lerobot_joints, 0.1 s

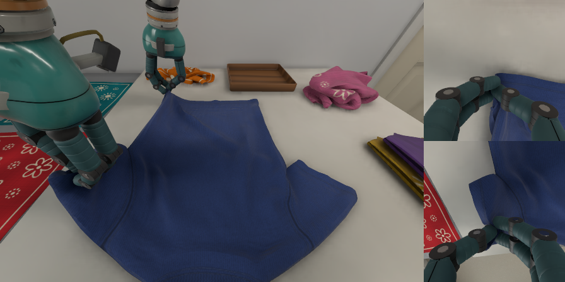R joints 89 13 -79 99 -103 74 31, 300 161 889, 0 22 -97, -29 -93 -21, 0, tips 0 -6 143, 12 6 145, -12 7 145. L joints 91 29 -92 59 -96 74 -38, 594 125 855, 15 18 -97, 1 -98 -18, 0, tips 0 5 143, 12 -1 143, -12 -8 146. Torso joints 487. Base. Head 0 45. Camera 189 0 1046, 71 0 -71, 0 -100 0
{"right_j1.pos": 88.6, "right_j2.pos": 12.8, "right_j3.pos": -78.8, "right_j4.pos": 98.6, "right_j5.pos": -103.3, "right_j6.pos": 73.6, "right_j7.pos": 30.7, "right_grip.pos": 0, "right_thumb_x.pos": 0.0, "right_thumb_y.pos": -5.5, "right_thumb_z.pos": 142.9, "right_index_x.pos": 11.5, "right_index_y.pos": 6.3, "right_index_z.pos": 145.1, "right_middle_x.pos": -11.5, "right_middle_y.pos": 7.4, "right_middle_z.pos": 145.3, "left_j1.pos": 90.8, "left_j2.pos": 28.8, "left_j3.pos": -92.4, "left_j4.pos": 59.2, "left_j5.pos": -95.9, "left_j6.pos": 73.5, "left_j7.pos": -38.5, "left_grip.pos": 0, "left_thumb_x.pos": 0.0, "left_thumb_y.pos": 4.6, "left_thumb_z.pos": 143.0, "left_index_x.pos": 11.5, "left_index_y.pos": -0.9, "left_index_z.pos": 143.3, "left_middle_x.pos": -11.5, "left_middle_y.pos": -8.2, "left_middle_z.pos": 146.3, "t1.pos": 487.0, "forward.pos": 0.0, "left.pos": 0.0, "turn_left.pos": 0.0, "pan.pos": 0.0, "tilt.pos": 45.1}

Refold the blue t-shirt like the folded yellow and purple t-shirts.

{"right_j1.pos": 86.6, "right_j2.pos": 19.3, "right_j3.pos": -77.9, "right_j4.pos": 106.4, "right_j5.pos": -105.6, "right_j6.pos": 70.3, "right_j7.pos": 27.5, "right_grip.pos": 0, "right_thumb_x.pos": 0.0, "right_thumb_y.pos": 4.4, "right_thumb_z.pos": 137.8, "right_index_x.pos": 11.5, "right_index_y.pos": -2.3, "right_index_z.pos": 141.3, "right_middle_x.pos": -11.5, "right_middle_y.pos": -2.1, "right_middle_z.pos": 141.2, "left_j1.pos": 92.3, "left_j2.pos": 26.9, "left_j3.pos": -94.5, "left_j4.pos": 60.1, "left_j5.pos": -98.5, "left_j6.pos": 74.9, "left_j7.pos": -34.7, "left_grip.pos": 0, "left_thumb_x.pos": 0.0, "left_thumb_y.pos": -4.6, "left_thumb_z.pos": 138.5, "left_index_x.pos": 11.5, "left_index_y.pos": 2.7, "left_index_z.pos": 141.3, "left_middle_x.pos": -11.5, "left_middle_y.pos": 4.0, "left_middle_z.pos": 140.9, "t1.pos": 487.0, "forward.pos": 0.1, "left.pos": 0.0, "turn_left.pos": 0.0, "pan.pos": 0.0, "tilt.pos": 45.1}
